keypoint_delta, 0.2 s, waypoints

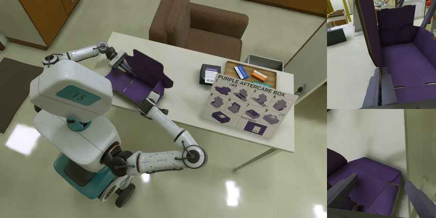R -12 1065 560, 7 85 52, -46 49 -74, 110. L -118 1125 786, 79 36 -50, -54 0 -84, 3. Base. Camera 1165, 4 90 44, 100 -5 0

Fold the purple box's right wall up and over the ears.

R492503529512501494511502495 L500501500504499504499499496 B500500500
